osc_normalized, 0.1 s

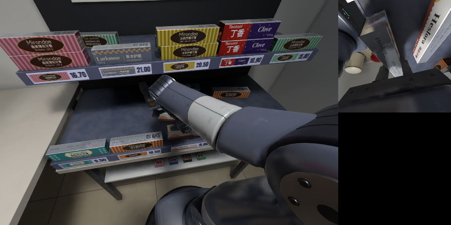R 331 -7 65, 2 -48 -88, 100 0 2, 32. Base. Head -10 46. Camera 20 140 493, 69 -12 -72, -17 -99 0

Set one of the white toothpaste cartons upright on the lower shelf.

[-0.004, 0.008, -0.050, -0.011, 0.016, 0.000, 1.00, 0.000, 0.000, 0.000, 0.000, 0.000]
